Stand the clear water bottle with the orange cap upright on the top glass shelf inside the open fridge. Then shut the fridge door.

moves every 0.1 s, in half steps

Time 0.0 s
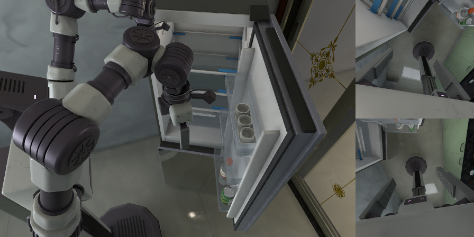C552 R493639349500600500527500404104e446577304 L464659450500600500527500404104e403590445

R497500497 L497498497
R497504497 L497504497
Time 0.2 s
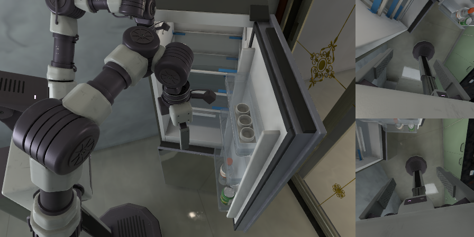C552 R493639349500600500527500404104e446577304 L464659450500600500527500404104e403590445

R497516497e504520505 L499516496e506518498
R499534496e503536503 L499532496e506536498
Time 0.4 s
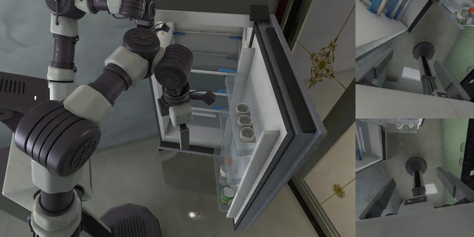C552 R493641349500600500527500404104e446578304 L464661450500600500527500404104e403591445

R499550496e508550500 L499548496e506548500
R499556496e515550494 L499554496e504552507
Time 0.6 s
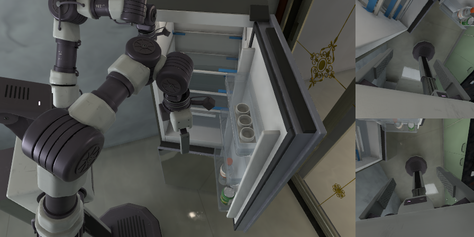C552 R493646349500600500527500404104e447583304 L464667450500600500527500404104e403595445

R497550497e512548497 L497550497e505548505
R497542497e501544504 L497542497e504544499
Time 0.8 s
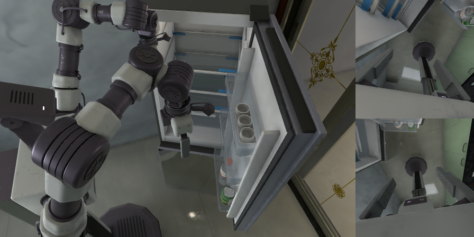C552 R493651349499600500527500404104e448587303 L465672450500600500527500404104e403600446

R496540495e499544504 L497538497e505542496
R496540495e502546506 L496538495e505544496
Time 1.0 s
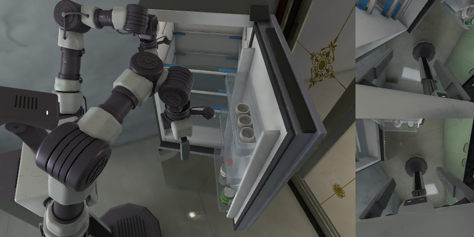C552 R493655349500600500527500404104e447591303 L464676450500600500527500404104e403604446

R496540495e500546508 L496538495e507544496
R497530497e488542518 L499528496e508538490
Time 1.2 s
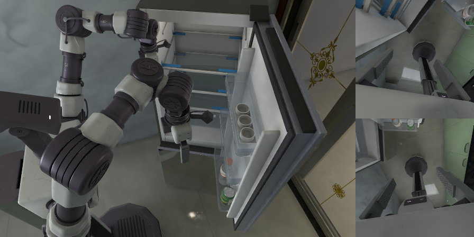C552 R493659349500600500527500404104e447596303 L464680450500600500527500404104e403608446

L499514498
R498502499
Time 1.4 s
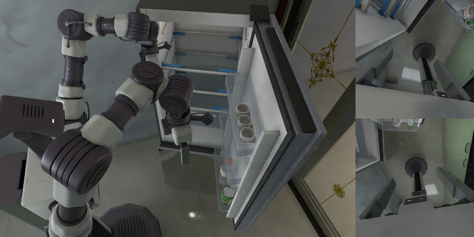C552 R493660349500600500527500404104e445599305 L465681450500600500527500404104e403611445

hold
hold
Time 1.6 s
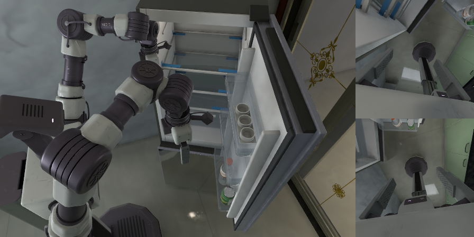C552 R493660349500600500527500404104e446599305 L464680450500600500527500404104e403611445

hold
L498500494500500500488
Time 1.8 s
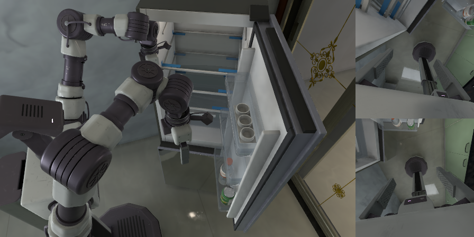C552 R493660349500600500527500404104e446599305 L464680450500600500527500404104e403611445

R499500496 L496506486499504496500
L496514476497506490500e476510519
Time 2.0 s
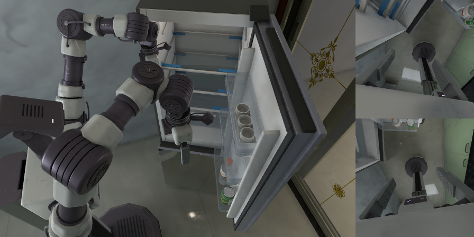C552 R494660349499600500527500404104e446599305 L464681449501600499525499403092e402611446

L492528469496510485500e454520535
L491538465492514477500e444536553
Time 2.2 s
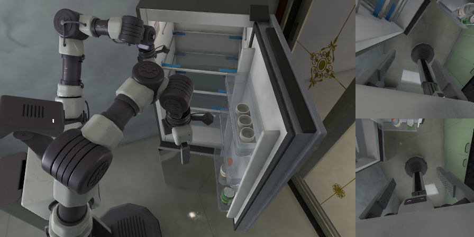C552 R493660349499600500527500404104e445599305 L464685446507600498522496402092e398613448

L493554467490518470500e436562576
L497562474489518466500e436584584
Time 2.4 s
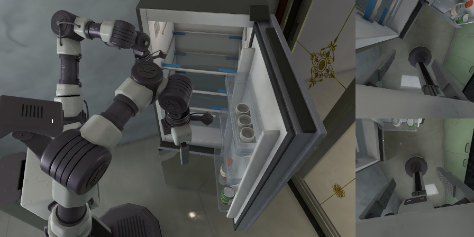C552 R493660349500600500527500404104e446599305 L463690443517598493515491402092e391618455

L503572481490516463500
L506574486489514461500
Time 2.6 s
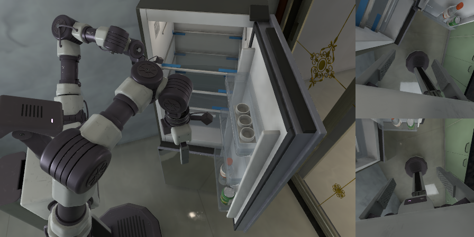C552 R493660349500600500527500404104e446599305 L464698442529595489508486401092e385627464

L511578487488512462500
L513578488488512462500
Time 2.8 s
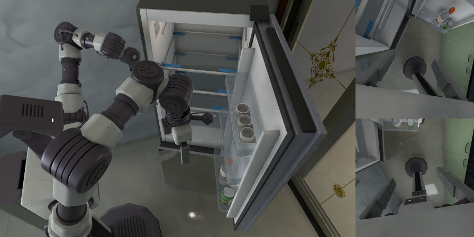C552 R493660349499600500527500404104e446599305 L465705441540590483502481402092e379639471

L519582486489510459500
L521584486491508459500
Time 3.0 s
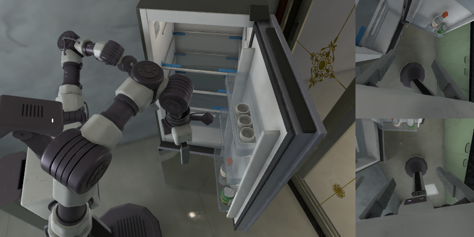C552 R493660349499600500527500404104e446599305 L467714440551583479496477403092e375653476

L523584485491506459500
L525584485491506461500
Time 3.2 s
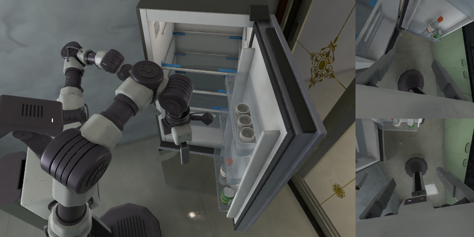C552 R493660349500600500527500404104e446599305 L470722438562575475491475404092e371668480

L529584484493504460500
L531586483495502458500e452656478
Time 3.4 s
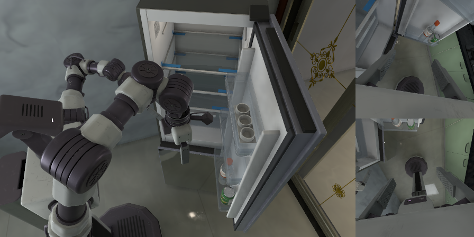C552 R493660349500600500527500404104e446599305 L473730437570565472486474404092e367684480

L535588478495498458500e456652467
L539588475497496459500e463662450
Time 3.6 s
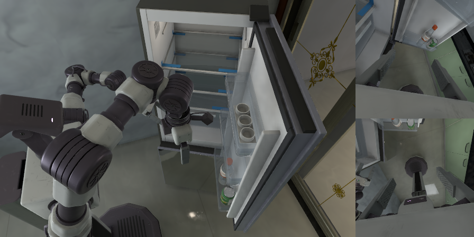C552 R493660349500600500527500404104e446599304 L477739435579554471483474405092e362698477

L549586466499494459500
L559582457500494463500
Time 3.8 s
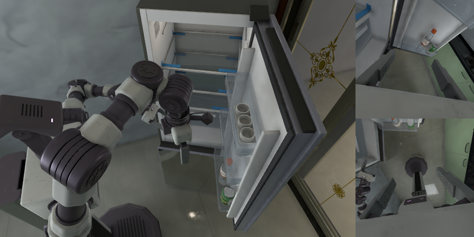C552 R493660349500600500527500404104e446599305 L482747431586543472481476405092e360716470

L566580447501494466500
L571574441504494470500
